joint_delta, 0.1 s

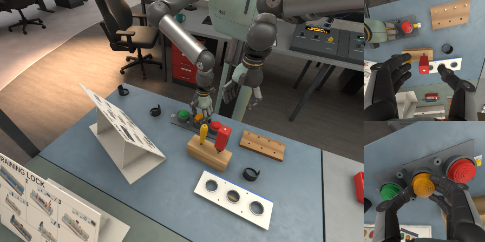R joints 82 -4 -111 90 -69 -9 90, 402 83 74, 0 1 -100, -6 100 1, 42, tips 0 -31 145, 23 20 147, 0 29 146, -23 16 146. L joints 128 53 -123 123 -76 17 70, 446 275 318, 1 0 -100, -5 100 -1, 57, tips 0 38 145, 23 -36 147, 0 -36 147, -23 -36 147. Torso joints 834. Base. Camera 965 475 759, -50 -46 -73, -69 72 2

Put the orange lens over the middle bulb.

R498499502490498512494485t500513497i500492498m500494499r500495498 L500500500500500500500499t500499500i500499500m500500500r500499500 B500500500
